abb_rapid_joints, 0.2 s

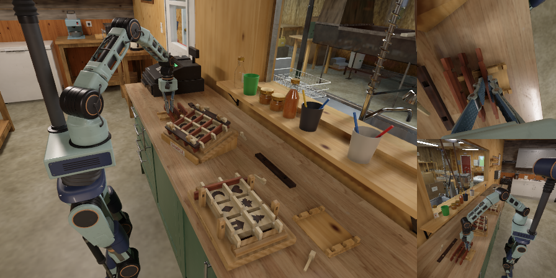R joints -44 49 0 78 0 53 136, 456 413 55, 0 0 -100, -100 2 0, 10. Torso joints 442. Base. Camera 88 -966 650, 36 79 -49, 92 -40 2
MoveAbsJ [-44.2,48.7,0.1,78.4,-0.4,52.8,135.8], vmax, fine, tool0;
g_MoveTo 9.9;
Set_torso [441.8];
Set_base [0.0,0.0,0.0];

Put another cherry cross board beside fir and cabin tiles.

g_MoveTo 0.5;
Set_base [0.0,-0.2,0.0];
